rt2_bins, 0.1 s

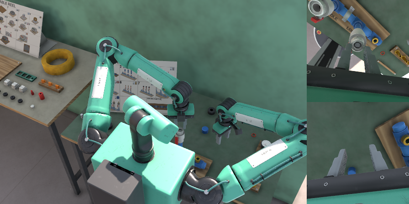R 474 -163 139, 0 0 -100, -93 37 0, 46. L 362 4 257, -1 0 -100, 49 -87 -1, 25. Base. Camera -550 -434 1443, 59 37 -71, 49 -87 -5

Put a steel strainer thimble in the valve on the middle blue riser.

0 128 128 128 128 128 128 148 128 128 129 128 128 128 197 128 128 128
